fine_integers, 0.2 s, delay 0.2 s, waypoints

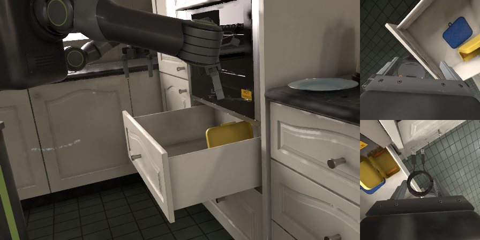R 356 -532 899, -10 -24 -96, -93 -32 18, 69. L 593 -92 936, 0 0 -100, 0 -100 0, 110. Camera -586 -838 1109, 87 42 -27, 41 -91 -9
35553,-53202,89898,23575,-16495,800,6865,59272,-9152,93617,-31404,-46,48,11000

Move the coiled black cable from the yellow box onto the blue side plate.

34141,-61962,95216,22347,-16878,237,5788,59305,-9099,93678,-31413,-44,27,11000
